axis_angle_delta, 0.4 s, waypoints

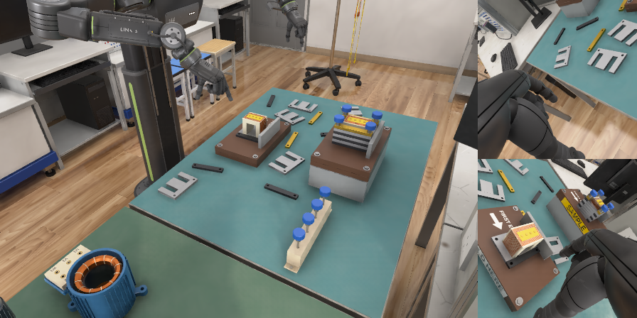R 452 -290 183, 0 0 -100, 93 37 0, 60, tips 13 -11 103, 13 88 104, 5 37 62, -8 34 56, -18 33 50. L 452 289 182, 0 0 -100, -93 37 0, 47, tips 12 2 104, 13 -79 106, 5 -36 62, -8 -33 55, -18 -32 50. Base. Camera 998 -1029 617, -44 69 -58, 86 52 -3

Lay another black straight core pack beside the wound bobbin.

right position: -0.1 2.6 -0.8; rotation: -0.34 -0.02 -0.94 0.3; gripper: 4.6; thumb: 0.0 1.0 -0.1; index: 0.0 -1.2 -0.6; middle: 0.0 0.0 0.0; ring: 0.0 0.0 0.0; little: 0.1 0.0 0.1
left position: 0.0 0.1 0.0; rotation: -1.00 0.04 0.07 0.1; gripper: 4.7; thumb: 0.0 0.0 0.0; middle: 0.0 0.0 0.0; ring: 0.0 0.0 0.0; little: 0.0 0.0 -0.1
base: 0.0 0.0 0.0
